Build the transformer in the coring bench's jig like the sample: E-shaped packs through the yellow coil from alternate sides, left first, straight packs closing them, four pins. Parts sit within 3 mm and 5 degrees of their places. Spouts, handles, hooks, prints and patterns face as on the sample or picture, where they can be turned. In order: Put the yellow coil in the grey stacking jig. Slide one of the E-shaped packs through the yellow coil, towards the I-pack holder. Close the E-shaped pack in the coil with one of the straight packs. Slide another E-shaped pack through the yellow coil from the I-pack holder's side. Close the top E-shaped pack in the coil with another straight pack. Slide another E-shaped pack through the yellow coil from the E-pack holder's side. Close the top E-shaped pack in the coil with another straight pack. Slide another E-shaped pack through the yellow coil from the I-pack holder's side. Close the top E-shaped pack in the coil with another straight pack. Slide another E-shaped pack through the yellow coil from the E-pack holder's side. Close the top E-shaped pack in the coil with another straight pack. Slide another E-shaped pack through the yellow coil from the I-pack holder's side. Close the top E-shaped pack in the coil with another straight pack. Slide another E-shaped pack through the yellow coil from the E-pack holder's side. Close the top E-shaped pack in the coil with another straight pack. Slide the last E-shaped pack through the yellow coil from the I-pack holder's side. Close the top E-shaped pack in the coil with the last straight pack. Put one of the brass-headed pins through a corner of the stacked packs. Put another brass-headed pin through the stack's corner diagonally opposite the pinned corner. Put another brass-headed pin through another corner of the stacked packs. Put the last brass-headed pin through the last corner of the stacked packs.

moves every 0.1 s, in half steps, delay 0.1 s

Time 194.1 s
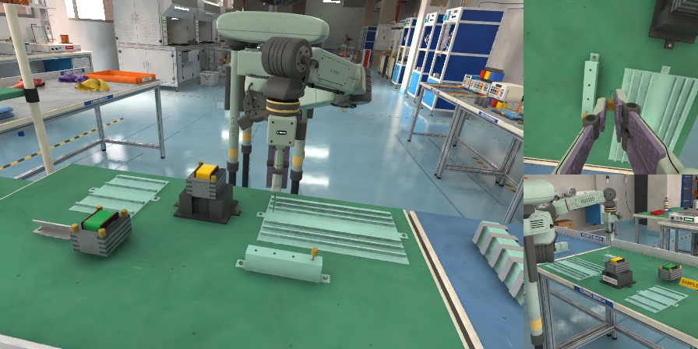C525 R509570401500600499499501600010e568529466

R435486595501478502500
R434486596503478500500
R434486596503480500500
R435488595501480502500
R435488595501480502500e495480506
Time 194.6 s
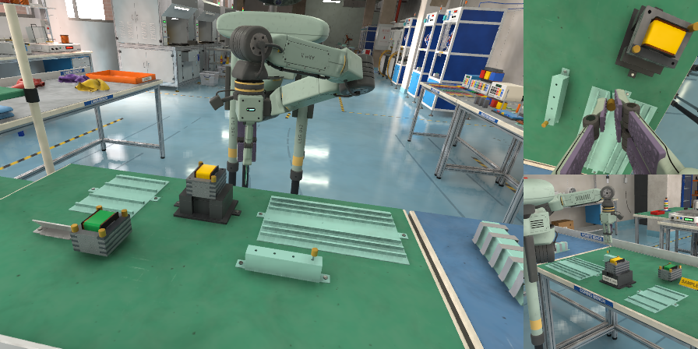C525 R494566423500600499482501598010e569522472

R437490594503480500500e491496491
R437494591503484500500
R449504576501490502500
R460510558e490504485
R477516533e495526476
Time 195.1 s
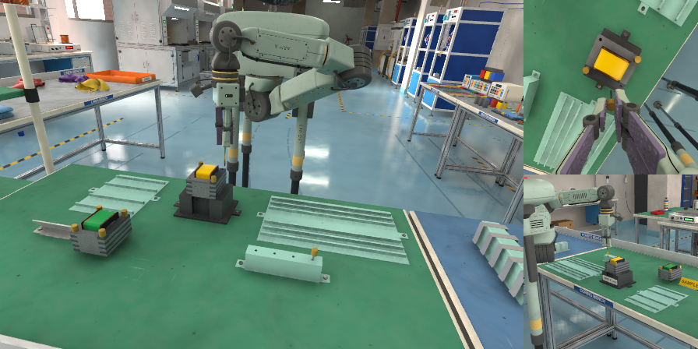C525 R481566445501600499471501596010e566519470

R489516513e499530478
R497512502503498500500e501520487
hold
hold
hold
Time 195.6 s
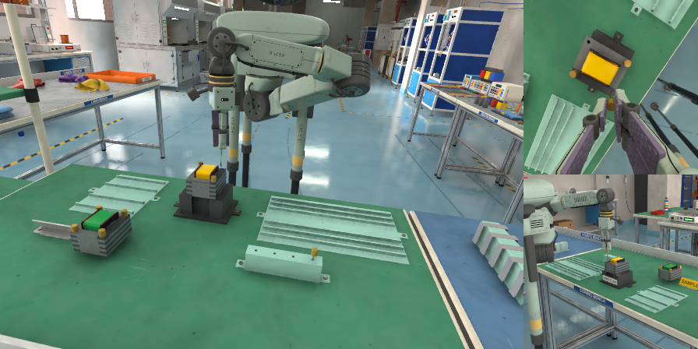C525 R479568446500600500470500595010e566523467

R500502500
R503506500500500497500
R506510501499500496500
R504510502
R501510502
R500512500
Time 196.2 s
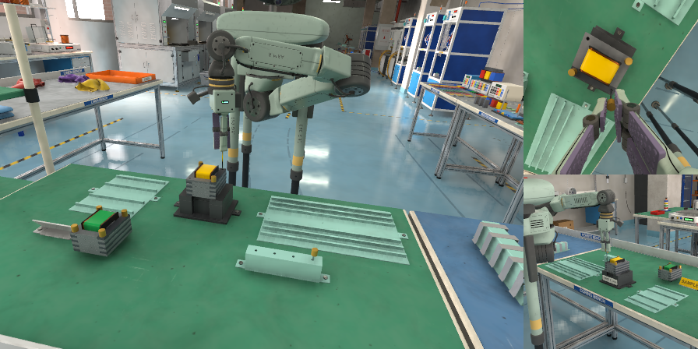C525 R480570446502600500470501595010e566523467

R499512498
R500512500
R500512500
R502510499
R500510500
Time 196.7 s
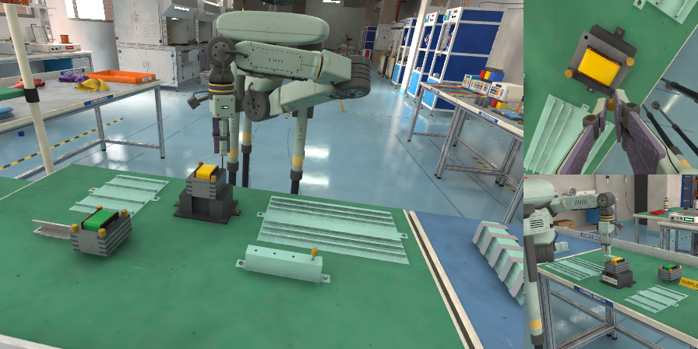C525 R480573446502600500470501595010e566525466

R500512500
R500512500
R500512500
R500512500
R500512500
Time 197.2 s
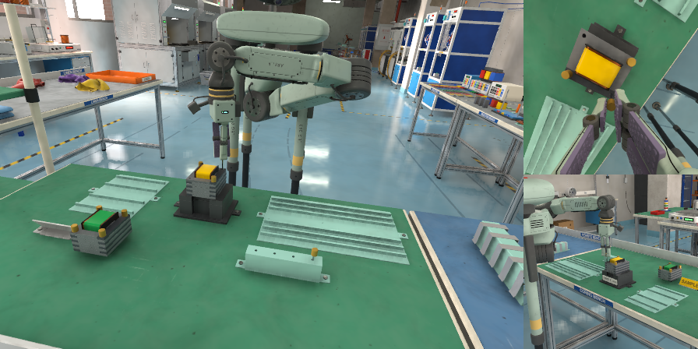C525 R480577446502600500470501595010e566526466

R500510500
R500510500
R500512500
R500512500
R500512500
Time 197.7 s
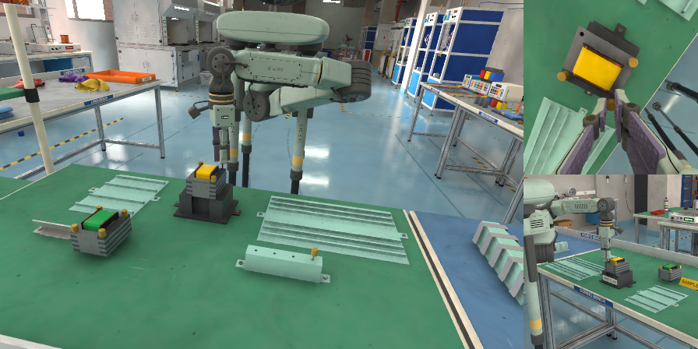C525 R480580446502600500470501595010e567527466

R500512500
R500512500
R500510500
R500510500
R500510500
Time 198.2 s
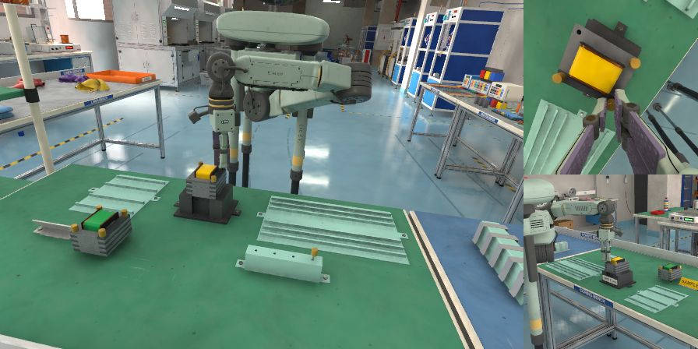C525 R480583446502600500470501595010e567528465

R500510500
hold
hold
R500500500500500500511
hold
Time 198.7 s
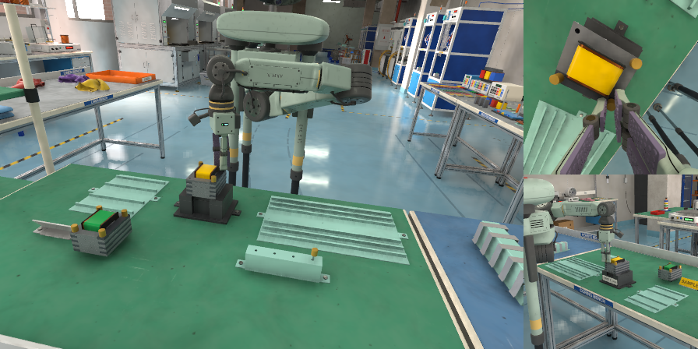C525 R480584446502600500470501595013e567529465

hold
hold
hold
hold
R500488500
R502474499
